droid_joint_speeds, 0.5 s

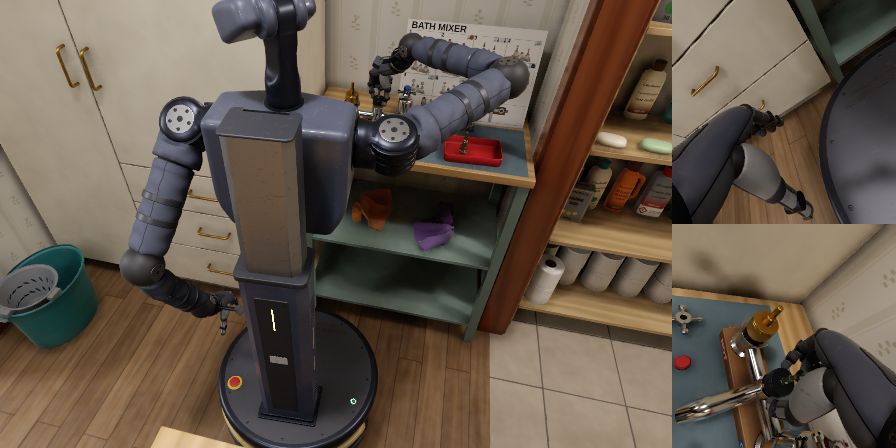R joints 110 50 -109 103 96 -47 9, 564 -163 971, 0 0 -100, 73 69 0, 25, tips 15 19 124, 15 75 126, 7 44 74, -10 40 66, -21 39 59. L joints -46 13 -13 75 52 14 -36, 68 242 409, 0 0 -100, -100 0 0, 96, tips 15 12 123, 21 -106 124, 4 -106 125, -13 -107 122, -28 -104 102. Torso joints 625. Base. Camera -770 -228 1673, 72 10 -68, 16 -99 1

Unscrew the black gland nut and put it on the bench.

[-0.07, -0.25, 0.15, 0.25, -0.98, -0.92, 2.29, 0.74, 0.000, 0.000, 0.000, 0.000, 0.000, 0.000, 0.000, 0.000, 0.000, 0.000, 0.000, 0.000, 0.000, 0.000, 0.000, 0.01, 0.01, -0.01, -0.01, 0.00, 0.01, 0.01, 0.00, 0.000, 0.000, 0.000, 0.000, 0.000, 0.000, 0.000, 0.000, 0.000, 0.000, 0.000, 0.000, 0.000, 0.000, 0.000, 0.002, 0.000, 0.000, 0.000]
